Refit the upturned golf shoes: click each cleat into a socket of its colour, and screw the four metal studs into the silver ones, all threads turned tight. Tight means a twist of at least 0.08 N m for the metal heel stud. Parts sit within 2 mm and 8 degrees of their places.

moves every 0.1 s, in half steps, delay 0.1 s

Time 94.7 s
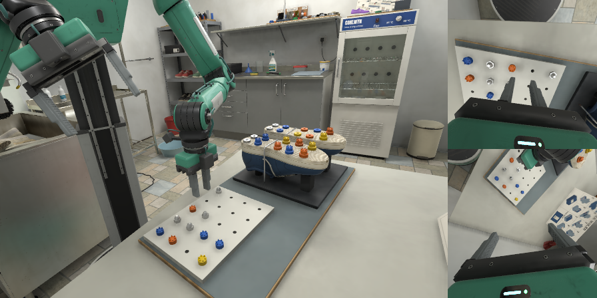C523 R449519349546588490586459529110e353527374 L475591396501600500565500576032e494525488

L470520488
L487508494
hold
L497498501
hold
L497502501
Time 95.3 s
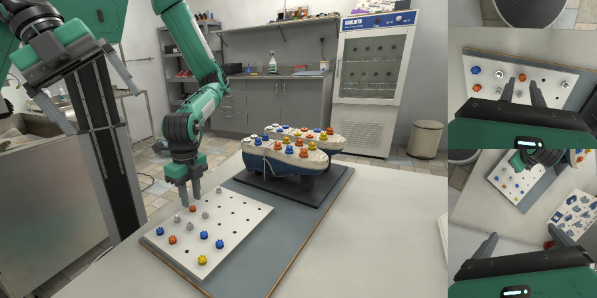C523 R449519349546588490586459529110e353527374 L470595394501600500565500576032e488528484

L499514502
L499528502
L498530503
L497522501
L499510502
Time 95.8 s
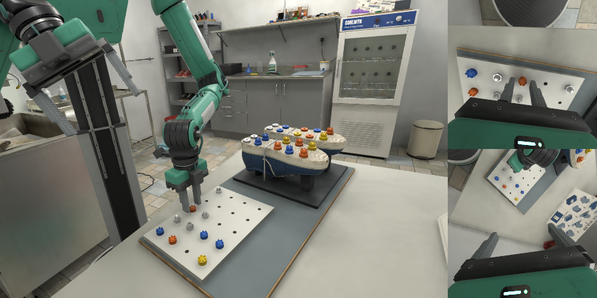C523 R449519349546588490586459529110e353527374 L470600394501600500565500576032e487529483

hold
hold
L499498502500500500468
hold
hold
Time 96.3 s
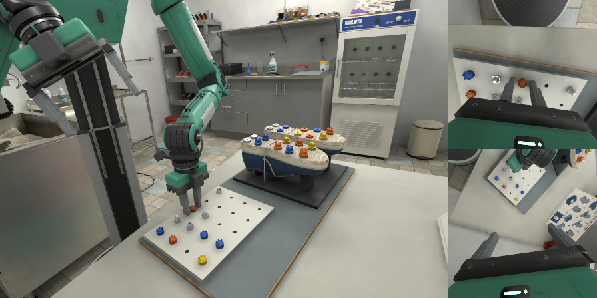C523 R449519349546588490586459529110e353527374 L470601394501600500565500576028e487529483

hold
L497492501
L499482502
L505462503
L512440507
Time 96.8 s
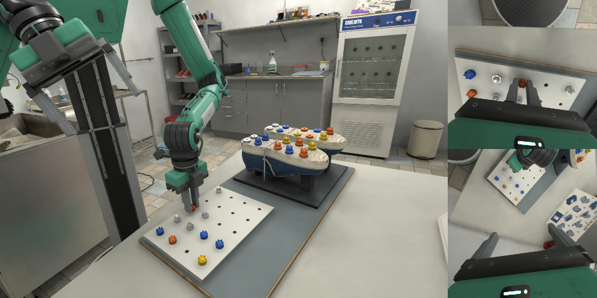C523 R449519349546588490586459529110e353527374 L470600394501600500565500576017e487529483

L528428515
L551428529e551472529
L569432537
L576436540
L578438541
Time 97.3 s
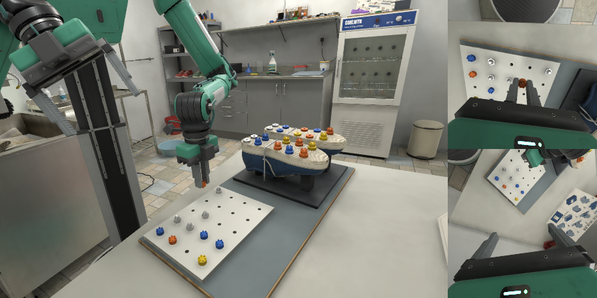C523 R449519349546588490586458529110e353527374 L481582399501600499565500576017e497523490

L577438543
L576440540
L575440539
L578442541
L582450543
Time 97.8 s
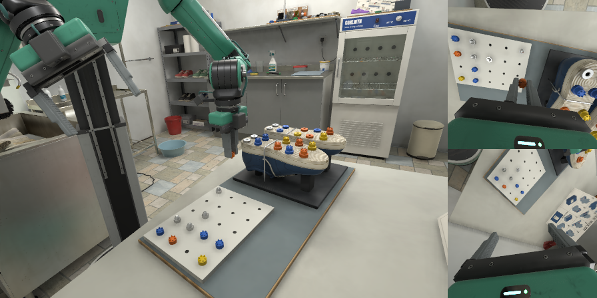C523 R449519349546588490586459529110e353527374 L502566410501600499565500576017e511510502

L585462545
L588476547500500500500
L592486549
L593494547
L591498546
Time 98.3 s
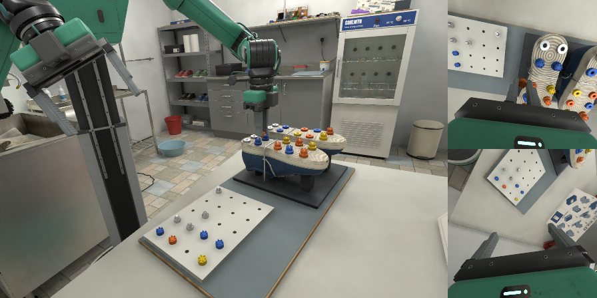C523 R449519349546588490586459529110e353527374 L526558422500600500565500576017e521493514

L593498547
L593496547
L592496549
L587498546
L580498542
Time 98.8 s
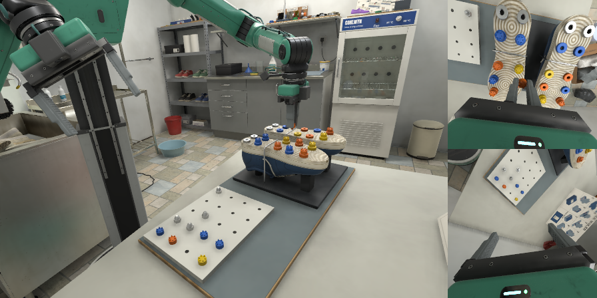C523 R449519349546588490586459529110e353527374 L552557435500600500565500576017e525481521

L560498532
L540496522
L519498511
hold
L499496502
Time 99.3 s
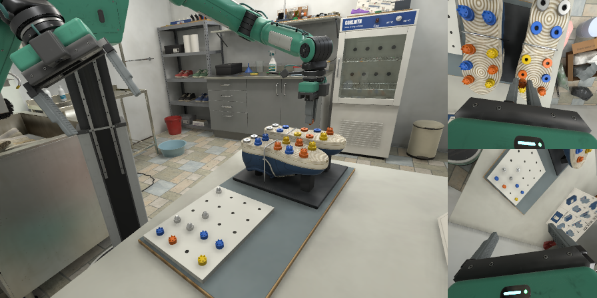C523 R450519349546588490586459529110e353527374 L567558442501600500565499576017e527476522

L497496501
hold
hold
L497516501
L496534500
L496540500
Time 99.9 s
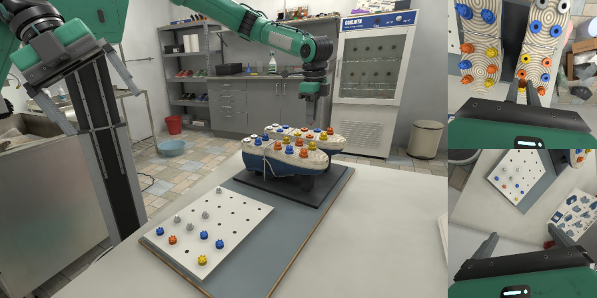C523 R449519349546588490586459529110e353527374 L567559442501600500565499576017e527477522

L497534501
L496526502
L496520502
L497524501
L497530501
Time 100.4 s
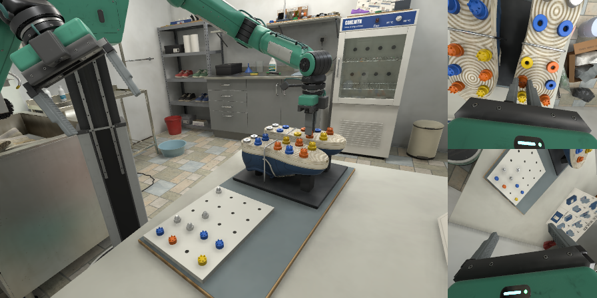C523 R449519349546588490586459529110e353527374 L567568442501600501565499576017e525483520

L497532501
hold
hold
hold
L496510502
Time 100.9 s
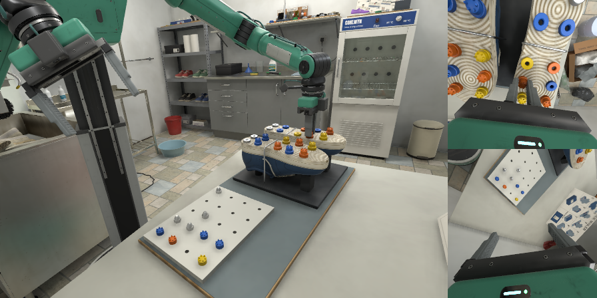C523 R449519349546588490586458529110e353526374 L567569442502600501565498576017e524485519

L496498502
L497494501
hold
hold
hold
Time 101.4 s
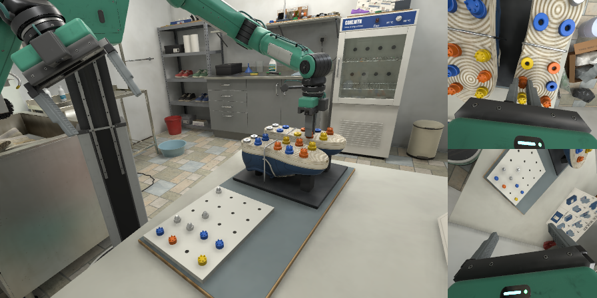C523 R450519349546588490586459529110e353527374 L567569442501600501565499576017e524484519

L497494501500500500515
hold
hold
hold
L496496502
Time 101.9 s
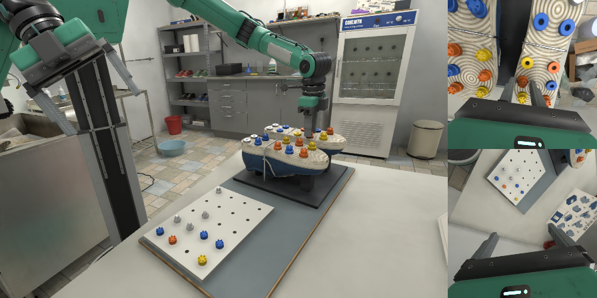C523 R449519349546588490586459529110e353527374 L567568442501600500565499576032e524484520

L497486501
L496474500
L486462489
L471458475
L451470454
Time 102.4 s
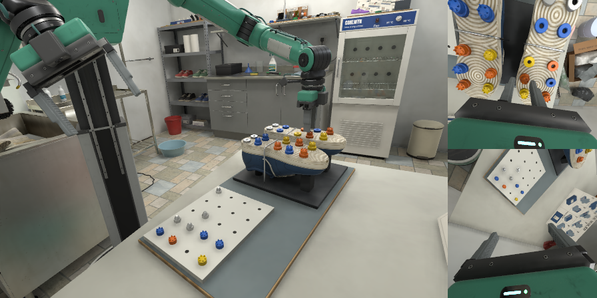C523 R450519349546588490586459529110e353527374 L566564441501600500565499576032e525481520

L435486434
L426494422
L424498421
L423498422
L423498422
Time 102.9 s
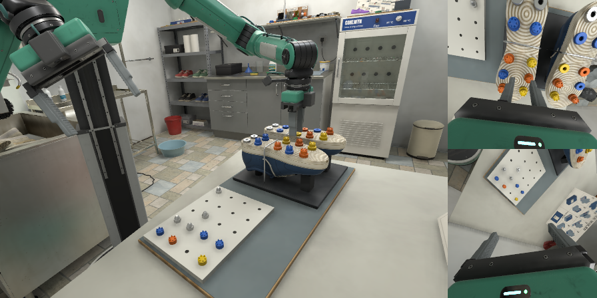C523 R449519349546588490586459529110e353527374 L550560424501600500565499576032e525490512

L423502422
L421508421
L427520425
L430532427
L431544429
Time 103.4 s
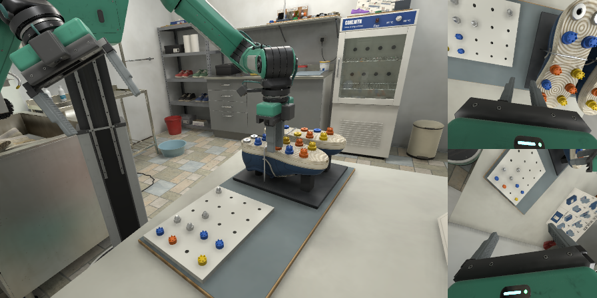C523 R449519349546588490586459529110e353527374 L528564401501600500565499576032e519504494

L432550430
L433552433
L432552430
L432550430
L434550432
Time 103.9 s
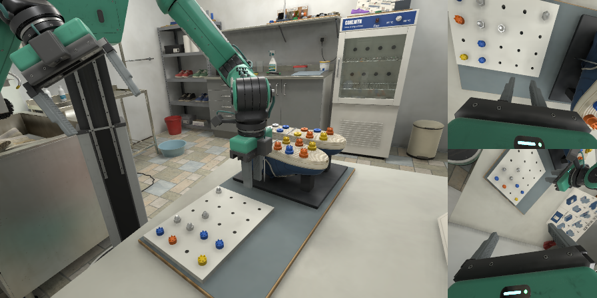C523 R449519349546588490586459529110e353527374 L510578381500600500565499576032e509516475

L434550432
L433550433
L439546439
L448540447
L460528462
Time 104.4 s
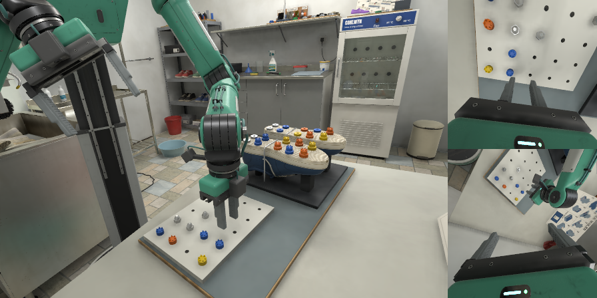C523 R449519349546588490586459529110e353527374 L494592364500600500565500576032e496523457

L475516475
L489506491
hold
hold
hold
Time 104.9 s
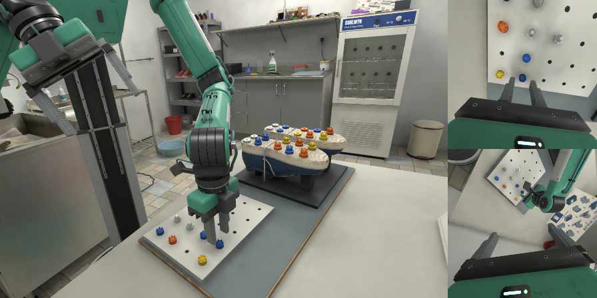C523 R449519349546588490586459529110e353527374 L489595359501600500565500576032e491524450

L499516502
L499530502
L497530501
L497520501
L497510501
